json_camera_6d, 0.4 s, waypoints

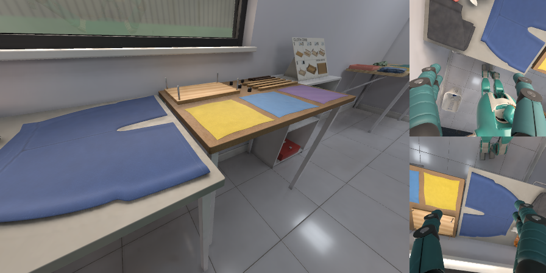R -77 -299 96, 0 82 57, -70 40 -59, 126, tips 0 -75 146, 12 74 147, -12 74 147. L -441 -200 -89, 0 83 56, 70 -41 59, 126, tips 0 75 145, 12 -74 147, -12 -74 147. Base. Head -46 34. Camera 1051, 0 -83 -56
{"right": {"position": [-0.077, -0.299, 0.096], "rotation": [0.718, 0.396, -0.572, -0.696, 0.404, -0.594], "gripper": 0.126, "thumb": [0.000, -0.075, 0.146], "index": [0.012, 0.074, 0.147], "middle": [-0.012, 0.074, 0.147]}, "left": {"position": [-0.441, -0.200, -0.089], "rotation": [-0.718, -0.392, 0.575, 0.696, -0.407, 0.591], "gripper": 0.126, "thumb": [0.000, 0.075, 0.145], "index": [0.012, -0.074, 0.147], "middle": [-0.012, -0.074, 0.147]}, "base": [0.000, 0.000, 0.000], "head": [-0.800, 0.600]}

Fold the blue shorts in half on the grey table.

{"right": {"position": [-0.077, -0.299, 0.096], "rotation": [0.717, 0.393, -0.575, -0.697, 0.404, -0.592], "gripper": 0.126, "thumb": [0.000, -0.075, 0.146], "index": [0.012, 0.074, 0.147], "middle": [-0.012, 0.074, 0.147]}, "left": {"position": [-0.440, -0.200, -0.088], "rotation": [-0.718, -0.393, 0.575, 0.697, -0.405, 0.592], "gripper": 0.126, "thumb": [0.000, 0.075, 0.145], "index": [0.012, -0.074, 0.147], "middle": [-0.012, -0.074, 0.147]}, "base": [0.011, 0.056, -0.026], "head": [-0.783, 0.600]}
